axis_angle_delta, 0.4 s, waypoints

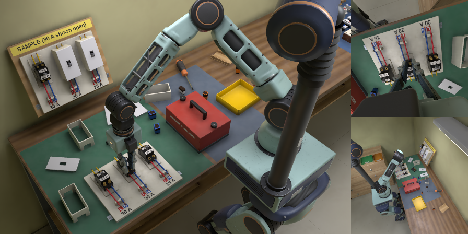R 317 396 882, 0 0 -100, 0 100 0, 15. Base. Camera -398 763 1920, 55 -44 -71, -62 -79 1

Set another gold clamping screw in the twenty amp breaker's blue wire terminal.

position: 4.4 -2.3 4.5; rotation: 0.01 -0.02 -1.00 6.1
base: 0.0 0.0 0.0
